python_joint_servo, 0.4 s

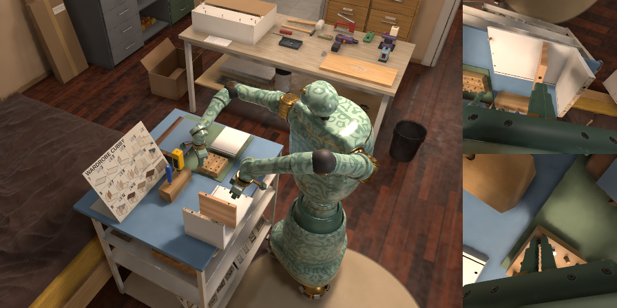R joints 99 68 -110 93 -115 82 14, 483 -427 57, 0 0 -100, -19 -98 0, 6. L joints 138 5 -133 89 -57 50 164, 539 -15 239, 16 -27 -95, 86 52 0, 0. Torso joints 270. Base. Camera 1156 936 1562, -39 -61 -69, -84 53 0
right.servo_j([1.723, 1.180, -1.912, 1.630, -2.015, 1.425, 0.242])
right.gripper.move(0.006)
left.servo_j([2.407, 0.091, -2.314, 1.554, -1.000, 0.866, 2.869])
left.gripper.move(0.000)
torso.move(0.270)
base.move(0.000, 0.000, 0.000)

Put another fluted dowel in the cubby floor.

right.servo_j([1.752, 1.191, -1.907, 1.645, -2.021, 1.464, 0.227])
right.gripper.move(0.001)
